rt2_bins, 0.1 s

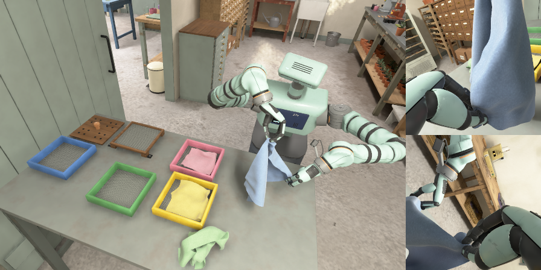R 630 -84 372, 42 -3 -91, 17 99 5, 0, tips 12 36 102, 18 46 105, 4 46 103. L 593 31 168, -17 -48 -86, -91 41 -5, 0, tips 13 -32 106, 18 -43 106, 3 -39 106. Base. Camera 1267 -119 858, -74 -22 -63, -32 94 4

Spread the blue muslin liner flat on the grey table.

0 129 127 127 133 128 118 255 128 128 128 128 128 128 128 128 128 130 133 132 133 123 131 254 128 128 128 128 128 128 128 128 128 128 128 128
